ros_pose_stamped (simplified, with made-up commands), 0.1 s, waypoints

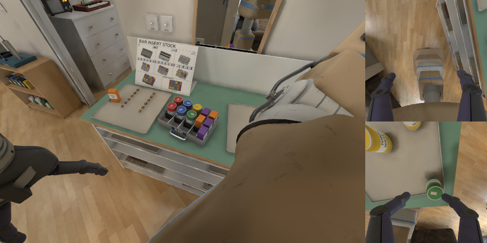R -89 -667 144, -3 13 -99, -97 -23 0, 66, tips 0 -42 146, 0 41 147. L 282 24 310, 0 0 -100, 0 -100 0, 126, tips 0 75 146, 0 -74 147. Base. Head -50 48. Camera 69 -64 609, 43 -51 -75, -77 -64 0
right_pose: {position: {x: -0.0889, y: -0.6666, z: 0.1437}, orientation: {x: -0.781, y: 0.620, z: 0.054, w: 0.043}}
right_gripper: {position: 0.0658}
right_thumb: {thumb_x: 0.0000, thumb_y: -0.0416, thumb_z: 0.1459}
right_index: {index_x: 0.0000, index_y: 0.0408, index_z: 0.1466}
left_pose: {position: {x: 0.2825, y: 0.0242, z: 0.3104}, orientation: {x: -1.000, y: 0.000, z: 0.002, w: 0.001}}
left_gripper: {position: 0.1261}
left_thumb: {thumb_x: 0.0000, thumb_y: 0.0746, thumb_z: 0.1460}
left_index: {index_x: 0.0000, index_y: -0.0740, index_z: 0.1466}
base: {forward: 0.0000, left: 0.0000, turn_left: 0.000}
head: {pan: -0.872, tilt: 0.838}

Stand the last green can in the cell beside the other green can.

right_pose: {position: {x: -0.1090, y: -0.6642, z: 0.1445}, orientation: {x: -0.784, y: 0.617, z: 0.056, w: 0.041}}
right_gripper: {position: 0.0662}
right_thumb: {thumb_x: 0.0000, thumb_y: -0.0418, thumb_z: 0.1459}
right_index: {index_x: 0.0000, index_y: 0.0411, index_z: 0.1467}
left_pose: {position: {x: 0.2823, y: 0.0240, z: 0.3104}, orientation: {x: -1.000, y: 0.000, z: 0.001, w: 0.000}}
base: {forward: -0.0006, left: -0.0003, turn_left: 0.000}
